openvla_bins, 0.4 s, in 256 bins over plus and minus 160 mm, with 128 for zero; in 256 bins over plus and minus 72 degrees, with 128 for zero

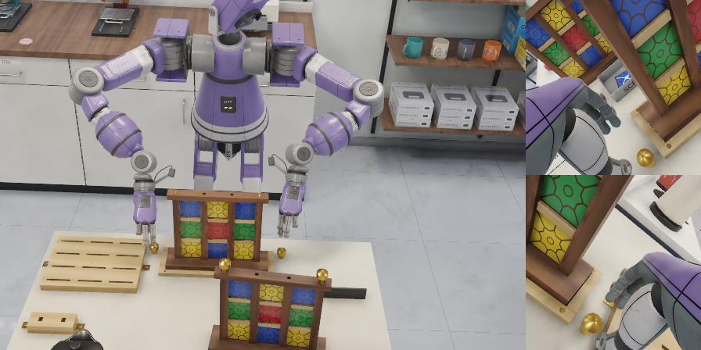R -336 181 1960, -5 81 58, 8 58 -81, 41, tips 15 19 125, 24 75 126, 6 76 126, -10 40 66. L 66 154 1940, -4 81 58, 16 -57 81, 42, tips 15 -18 124, 23 -76 126, 6 -75 125, -10 -40 66. Base. Camera 1367, 5 -81 -58

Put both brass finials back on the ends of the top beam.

128 128 128 128 128 128 110 128 128 128 128 128 128 128 128 128 128 128 128 131 159 147 128 129 129 111 128 128 128 128 128 128 128 128 128 128 128 128 128 128 128
